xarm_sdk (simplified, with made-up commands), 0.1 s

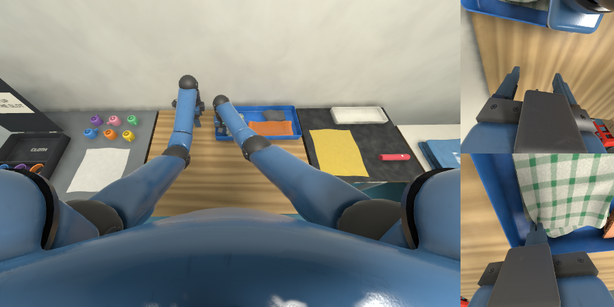R 626 36 809, 0 -3 -100, 9 -100 3, 2. L 643 172 897, 0 -1 -100, -100 -1 0, 70. Base. Head 0 63. Camera 94 1 1562, 45 0 -89, 0 -100 0
right.set_servo_cartesian([626.2, 36.1, 808.8, 178.5, 0.3, 4.9])
right.set_gripper_position(15)
left.set_servo_cartesian([643.0, 172.3, 897.2, -179.9, -0.4, -89.7])
left.set_gripper_position(631)
base.move(0.0, 0.0, 0.0)
head.move(-0.1, 63.0)

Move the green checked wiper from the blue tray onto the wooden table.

right.set_servo_cartesian([635.5, 25.5, 833.6, 179.7, -0.1, 14.2])
right.set_gripper_position(2)
left.set_servo_cartesian([644.4, 169.6, 896.5, -179.9, -0.4, -83.6])
left.set_gripper_position(270)
base.move(0.1, 0.0, 0.0)
head.move(-0.2, 62.9)
